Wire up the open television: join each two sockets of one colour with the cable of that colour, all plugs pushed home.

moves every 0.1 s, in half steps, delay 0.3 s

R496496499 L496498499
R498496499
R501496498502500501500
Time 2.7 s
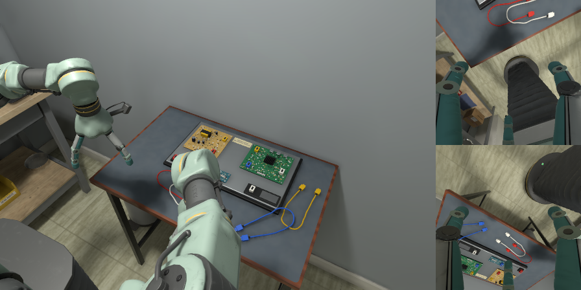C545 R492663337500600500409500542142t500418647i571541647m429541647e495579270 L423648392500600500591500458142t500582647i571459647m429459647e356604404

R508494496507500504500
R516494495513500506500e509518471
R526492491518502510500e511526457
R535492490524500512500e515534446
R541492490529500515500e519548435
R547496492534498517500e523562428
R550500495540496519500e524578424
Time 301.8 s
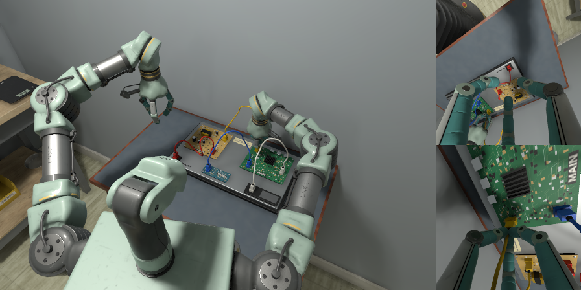C545 R544705461507597523403512478000t500491644i508505644m496503643e571639384 L452655442501600500412501547037t500526647i523487646m478487646e398614401

Rt500507497i492496496
Ri491495496m506496497
R503520497t500505498i493496497m504497498
R503512497t500497500i502501500m495502501
R504502499t500487501i512507502m485508503
R504496499t500485501i516510503m483510504
R504484501t500486501i515510503m483510504
R501476496t500494501i514508504m492505502
R500478494
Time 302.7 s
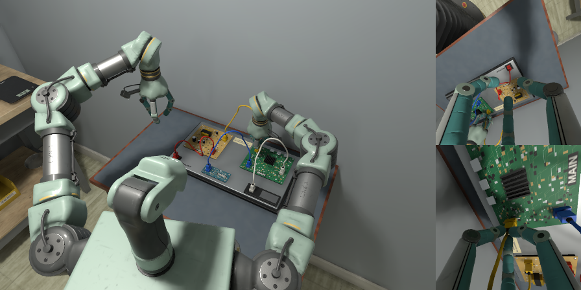C545 R544706461507597522403512478012t500483645i510506643m488506644e571639384 L452655443500600500412501547037t500526647i523487646m478487646e398614401

R498480493i502501501
R499486496i499499500
R499488497
Ri498499500
hold
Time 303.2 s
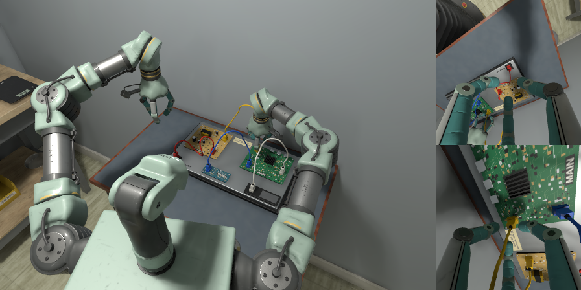C545 R545703461507597522403511478038t500474647i525514647m477513647e571637384 L452655442500600500412500547037t500526647i523487647m478487646e398614400

hold
R499496496
hold
hold
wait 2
R500490494
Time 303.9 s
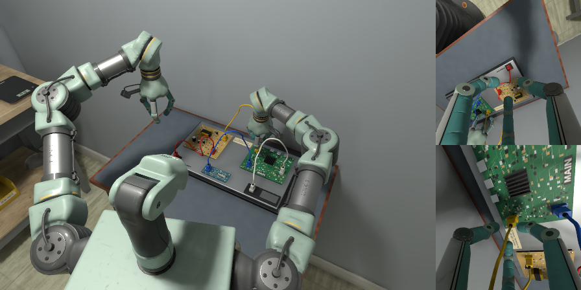C545 R545702461507597522403511478036t500474647i522513647m477513647e571637384 L453655443500600500412500547037t500526647i523487646m478487646e398614400

R499482489
R497466482
R495454475
R493436470
R491420468
R491406468
R491398470
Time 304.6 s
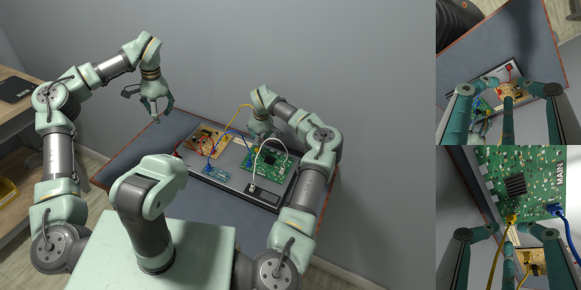C545 R544697459507597522403511478036t500474647i522513647m477513647e572634383 L453655443500600500412500547037t500526647i523487646m478487646e398614400

R491394474
R490392478
R491392481
R492392479
R492394472
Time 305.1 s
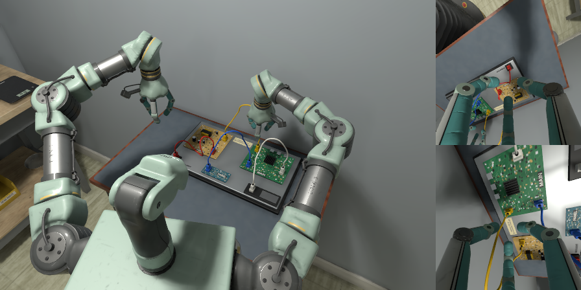C545 R543680454507597522403512478036t500474647i522513647m477513647e574624379 L452655443500600500412500547037t500526647i523487646m478487646e398614400

R490396465
R491402457
R490410451
R489424450
R490438453
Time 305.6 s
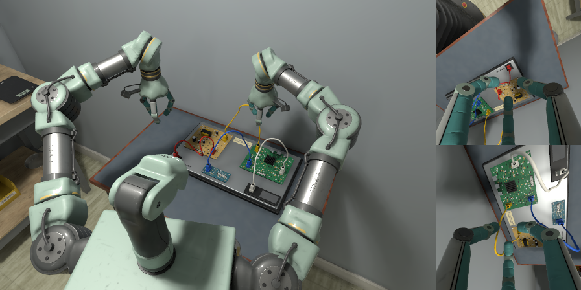C545 R541660449506597522403511478036t500474647i522513647m477513647e572612375 L452655443500600500412500547037t500526647i523487646m478487646e398614400

R491452462
R493466470
hold
hold
R500494494
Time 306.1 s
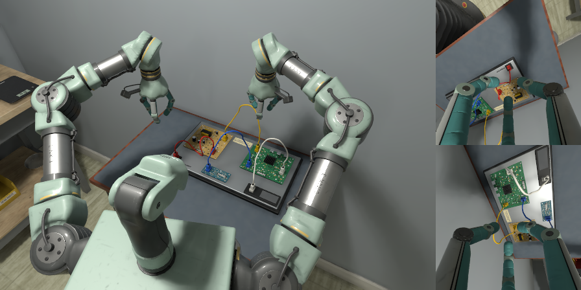C545 R539647441507597522403511478036t500474647i522513647m477513647e573603370 L452655442500600500412500547037t500526647i523487646m478487646e398614400

hold
hold
hold
hold
hold
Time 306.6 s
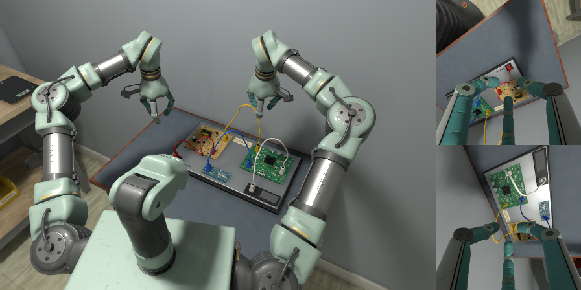C545 R539645440507597522403511478036t500474647i522513647m477513647e573601369 L453655443500600500412500547037t500526647i523487646m478487646e398614401

hold
hold
hold
hold
hold
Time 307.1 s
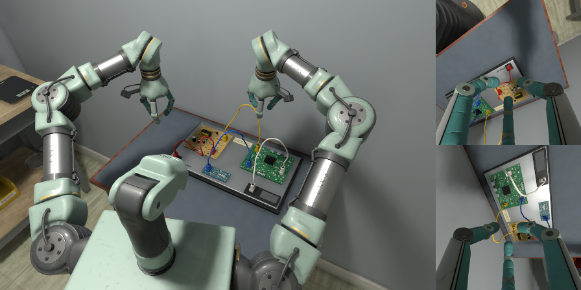C545 R539645440507597522403511478036t500474647i522513647m477513647e573601369 L453655443500600500412500547037t500526647i523487646m478487646e398614401

done
